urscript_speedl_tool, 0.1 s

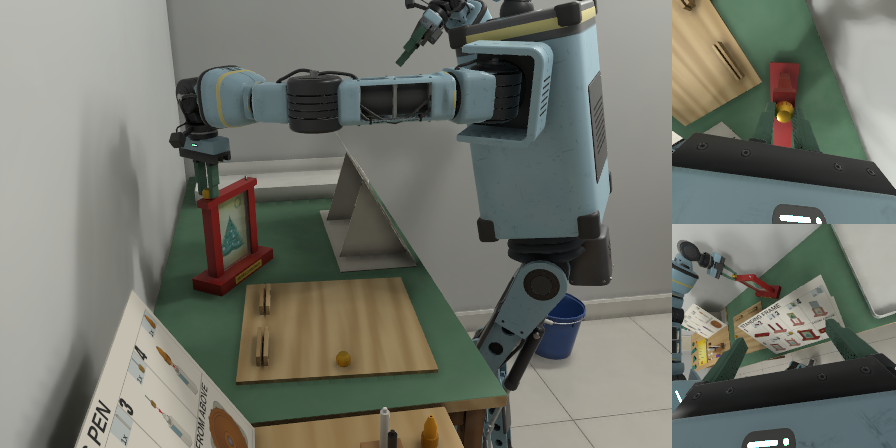R 187 186 1684, -63 68 -38, -7 43 90, 110. L -282 418 1223, 0 100 0, -80 0 60, 25. Base. Camera 652, 0 38 93, 100 1 0

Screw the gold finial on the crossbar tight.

speedl(in_tool([0.000, 0.000, 0.000, 0.00, 0.00, 0.00]), a=5) # right
rq_move(0) # right
speedl(in_tool([0.000, 0.000, 0.000, 0.03, 0.04, 0.98]), a=5) # left
rq_move(255) # left
set_base([0.000, 0.000, 0.00])
